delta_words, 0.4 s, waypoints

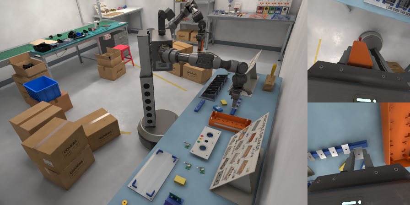R 538 850 1137, 1 100 -1, -53 0 -85, 25. L 414 653 1832, 0 100 -1, -54 -1 -84, 42. Base. Camera 931, -3 57 82, 100 6 0

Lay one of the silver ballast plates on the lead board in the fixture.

R right 10 up 31 away 157 ccw 28 close 11 L up 1 close 10 B500500500
